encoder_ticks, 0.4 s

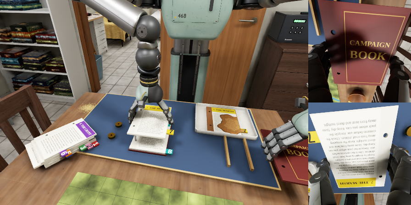R joints 100 29 -117 107 -65 2 -102, 488 -133 92, 0 1 -100, -2 -100 -1, 126, tips 0 -77 144, 23 67 146, 0 67 146, -23 68 146. L joints 103 36 -123 78 -66 17 41, 615 293 120, 0 -4 -100, 4 100 -4, 126, tips 0 79 143, 23 -72 146, 0 -71 146, -23 -71 146. Torso joints 721. Base. Camera 1013 -24 506, -83 -15 -54, -17 99 -1
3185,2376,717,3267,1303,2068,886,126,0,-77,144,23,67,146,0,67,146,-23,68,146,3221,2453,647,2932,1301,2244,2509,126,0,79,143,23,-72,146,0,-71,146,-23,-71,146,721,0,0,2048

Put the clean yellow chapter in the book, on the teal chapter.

3181,2374,717,3267,1305,2063,888,112,0,-60,150,23,59,147,0,58,148,-23,60,148,3222,2453,647,2932,1300,2244,2509,117,0,59,150,23,-63,149,0,-60,149,-23,-62,149,721,0,0,2048
